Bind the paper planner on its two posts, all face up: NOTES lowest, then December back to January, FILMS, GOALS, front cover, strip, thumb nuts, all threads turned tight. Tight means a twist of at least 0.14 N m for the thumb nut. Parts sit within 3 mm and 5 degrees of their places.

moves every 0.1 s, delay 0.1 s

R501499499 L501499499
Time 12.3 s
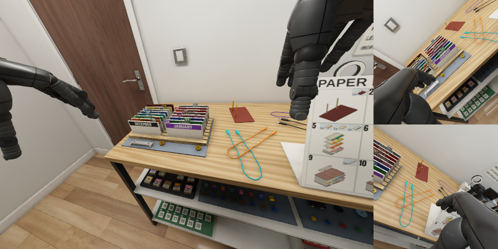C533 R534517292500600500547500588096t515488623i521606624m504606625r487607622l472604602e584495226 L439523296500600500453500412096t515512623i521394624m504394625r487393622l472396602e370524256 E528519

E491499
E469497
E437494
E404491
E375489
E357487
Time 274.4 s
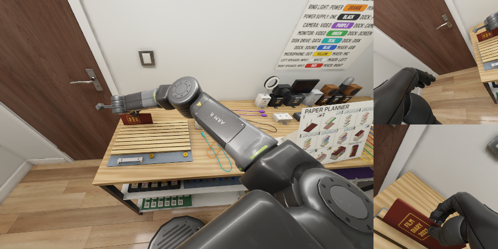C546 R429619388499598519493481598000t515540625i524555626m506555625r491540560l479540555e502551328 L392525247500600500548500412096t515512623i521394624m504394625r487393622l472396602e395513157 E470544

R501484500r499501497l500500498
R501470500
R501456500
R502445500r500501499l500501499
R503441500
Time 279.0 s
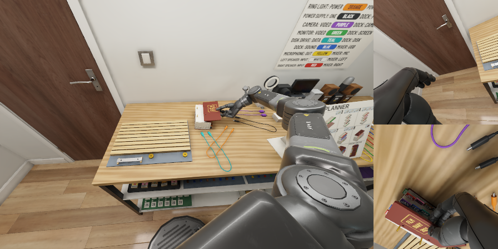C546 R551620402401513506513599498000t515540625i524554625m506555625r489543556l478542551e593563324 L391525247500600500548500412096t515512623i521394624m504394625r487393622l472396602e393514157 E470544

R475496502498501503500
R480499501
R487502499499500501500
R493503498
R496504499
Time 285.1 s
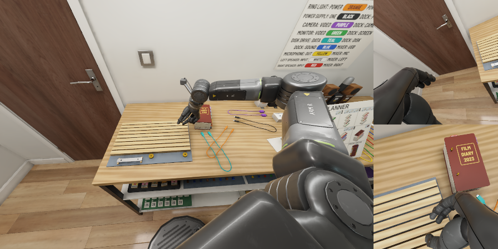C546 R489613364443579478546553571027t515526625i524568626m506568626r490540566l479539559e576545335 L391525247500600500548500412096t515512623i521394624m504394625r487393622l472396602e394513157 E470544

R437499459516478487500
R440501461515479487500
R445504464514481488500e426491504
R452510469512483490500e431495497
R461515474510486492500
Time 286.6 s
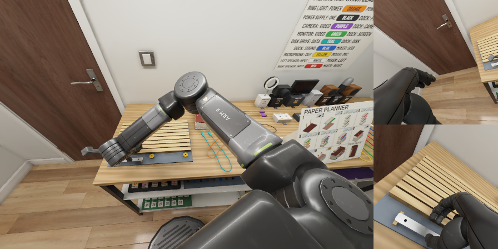C546 R435633329492600500493500600027t515526625i524568626m506568626r490540566l479539559e506549331 L392526247500600500548500412096t515512623i521394624m504394625r487393622l472396602e395514157 E470544

hold
hold
hold
hold
hold
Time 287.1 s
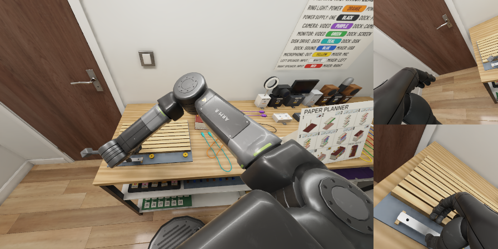C546 R435633329491600500493500600027t515526625i524568626m506568626r490540566l479539559e506549331 L392526247500600500548500412096t515512623i521394624m504394625r487393622l472396602e394514157 E470544

R502499501
hold
hold
hold
R500504498
R499508496
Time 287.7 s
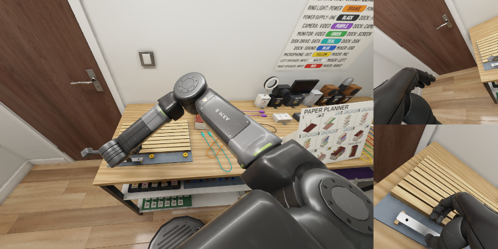C546 R435633329491600500494500600027t515526625i524568626m506568626r490540566l479539559e506549331 L392526247500600500548500412096t515512623i521394624m504394625r487393622l472396602e394514157 E470544

R498511496
R499509497e496512498
R500506496e499513500
R501503494e500512500
R501500494e500507500
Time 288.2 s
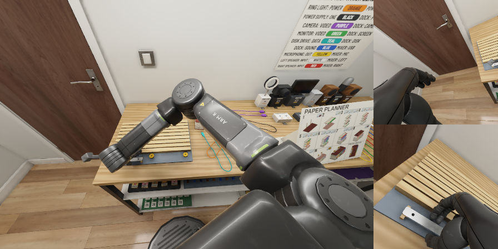C546 R434637327491600500494500600027t515526625i524568626m506568626r490540566l479539559e505554330 L392525247500600500547500412096t515512623i521394624m504394625r487393622l472396602e395513157 E470544

R501500495
R501501499
R500501502
R501503503
R501504502
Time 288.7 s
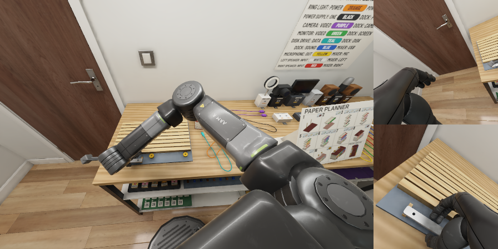C546 R434638326491600500493500600027t515526625i524568626m506568626r490540566l479539559e505555330 L392525247500600500548500412096t515512623i521394624m504394625r487393622l472396602e395513157 E470544

R501503501
hold
hold
R501500501t500503500i500497500m500497500
Rt500505500i500495500m500494500
Rt500505500i500495500
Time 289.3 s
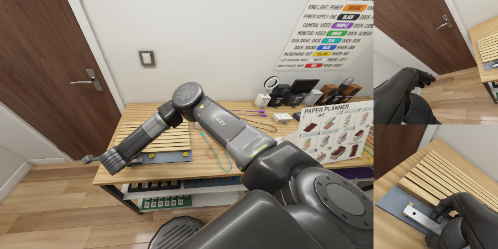C546 R434638326491600500494499600024t515527625i524566626m506566626r490540566l479539559e505556330 L392525247500600500548500412096t515512623i521394624m504394625r487393622l472396602e395513157 E470544

Rt500505500i500495500
Rt501510497i499494498m500494497r500500499l500500499
Rt502521492i499489496m500489495r500500497l500500497
Rt502521492i498489496l501500497
Rr500500497
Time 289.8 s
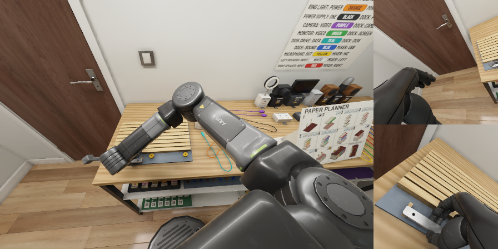C546 R434639326491600500493500600013t515533624i524561625m507561625r490540564l478539558e505556330 L392525247500600500548500412096t515512623i521394624m504394625r487393622l472396602e395513157 E470544

Rt502521492i498489496m499490496r500500497l501501497
hold
Rt502520493r500500497
R501498501t502519493i499490497r500501497l500500498
R501495500t502518494m499491497l500500498
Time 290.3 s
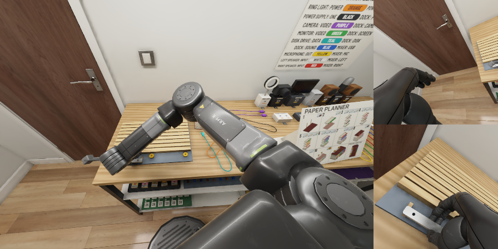C546 R434639326491600500493500600013t515533624i524561625m506561625r490540560l479540554e505556330 L392525247500600500548500412096t515512623i521394624m504394625r487393622l472396602e395513157 E470544

R501487500t501517494i499491497m499492497r500501498l500501498
R502480502500501500500t501515495i498492497r500501498
R510474509500507500500t501514496i498493498m500493497l500501499
R521473517500514500500t501512496m500494497r500501499l500501499
R534478528500521500500i499494498r500501499
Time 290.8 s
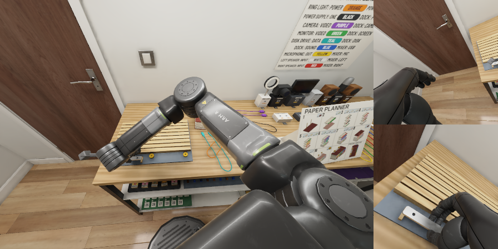C546 R437630328491600500500499600013t515533624i523561625m506561625r490541557l478541552e509550332 L392525247500600500548500412096t515512623i521394624m504394625r487393622l472396602e395513157 E470544

R542485535500526500500t501512496m500495498
R547488539500530500500r500501499
R547488539500531500500t502515495i499492497m500493497
R546488539500530500500t502516495
R546489539500530500500t502517494i499491497m499492496
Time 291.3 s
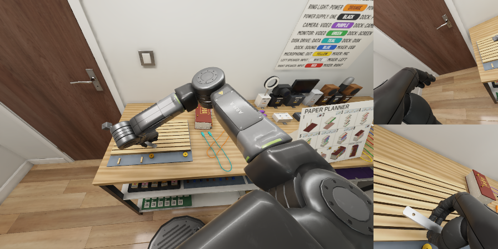C546 R458623346492600505546500589013t515533624i523561625m507561625r490543556l478542551e524547338 L392525247500600500548500412096t515512623i521394624m504394625r487393622l472396602e394513157 E470544

R546489539500530499500t502518494
R547489539500530499500m499492497
R546490538500530500500t502519493i499491497
R545492537500529500500m500491497
R542494535500527500500
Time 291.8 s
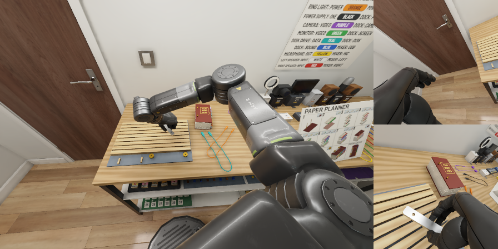C546 R482618365495600508585500553013t515533624i524561625m506561625r490543556l478542551e538546340 L392525247500600500548500412096t515512623i521394624m504394625r487393622l472396602e394514157 E470544

R539496533500525500500t502518494
R536498530500523500500
R533500528500522500500t502516495m499492497
R532501526500521500500t501515495i498492498
R530501525500519500500i498493498m499493497
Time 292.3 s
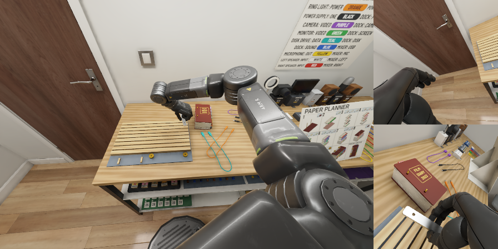C546 R501617380499600509599500513013t515533624i524561625m506561625r490543556l478542551e544548341 L391525247500600500548500412096t515512623i521394624m504394625r487393622l472396602e394514157 E470544

R524501520501515499500t501514496
R517500514501510499500t501513496i499493498m500494497
R509500507500506500500t501512496
R504499503500502500500i500494498m500495498
hold
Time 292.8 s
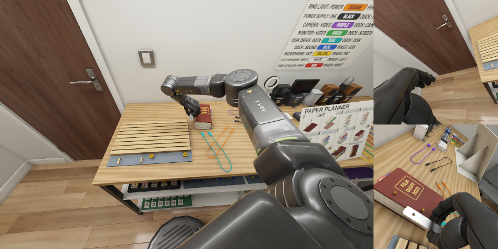C546 R510617388501600509600500493014t515533624i523561625m506561625r490543556l478542551e545550341 L391525247500600500548500412096t515512623i521394624m504394625r487393622l472396602e394514156 E470544

hold
Rt501514496i499493498m500494498
hold
R503500504m500493497
R508501511t502514496
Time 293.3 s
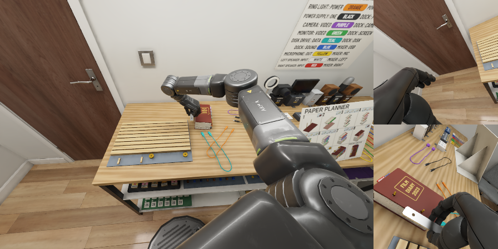C546 R510617388501600509600500494013t515533624i524561625m506561626r490543556l478542551e545550341 L391525247500600500548500412096t515512623i521394624m504394625r487393622l472396602e394514157 E470544

R514502520500501500500t502513496
R518502526t502512497i499494498m499494498
R518503527t501511497m499495498
R517505525t501510497i499495498
R512507518m500496498
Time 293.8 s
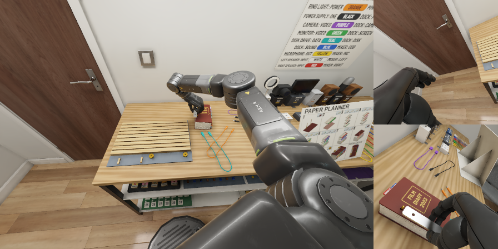C546 R518619399501600509600500493014t515532624i524561625m506561625r490543556l478542551e543552341 L391525247500600500548500412096t515512623i521394624m504394625r487393622l472396602e394514156 E470544

R507508509t501509497
R502508502t501510497
R501506500t501513496i499494498m500494498
R500503500t501516495i499492498m500493497
R500501500t502517495
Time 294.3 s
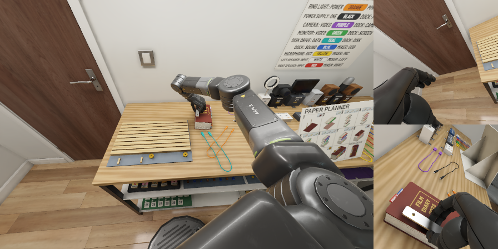C546 R520622402501600509600499493014t515532624i524561625m506561625r490543556l478542551e541555340 L391525247500600500548500412096t515512623i521394624m504394625r487393622l472396602e394514156 E470544

R500501500m499492497
R500502499t502515495m499493497
Rt501513496i498493498
R501501500t501511497i498494498m500495498
Rt501509497i499495498
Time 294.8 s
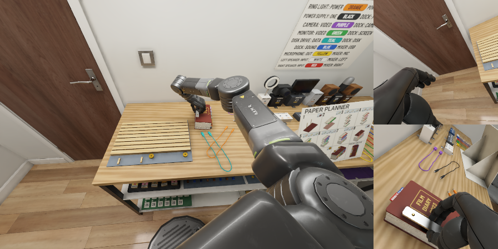C546 R520623402501600509600499493013t515533624i524561625m506561625r490543556l478542551e541555340 L391525247500600500548500412096t515512623i521394624m504394625r487393622l472396602e394514156 E470544

Rm500496498
Rt501508498m500496499
Rt501510497m500495498
Rt501514496i499493498m500494498
Rt501511497i499495499m500495498
